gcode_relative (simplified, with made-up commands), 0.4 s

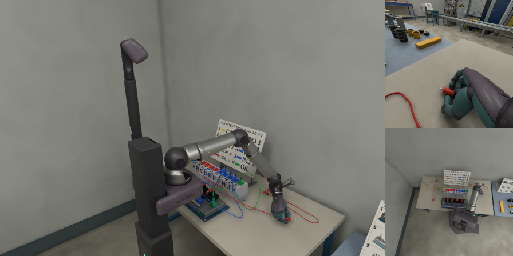R 529 -332 -3, 17 -47 -86, -94 -35 0, 12, tips 17 27 106, 17 66 108, 6 43 74, -10 40 67, -21 39 59. Base. Camera -483 -868 903, 57 76 -32, 79 -61 -4

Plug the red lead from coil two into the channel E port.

G91 G1 X-0.2 Y0.5 Z0.1 A0.0 B0.0 C0.0 S4.7
M100 (thumb) 0.4 5.2 0.4
M100 (index) 0.1 -5.1 -0.3
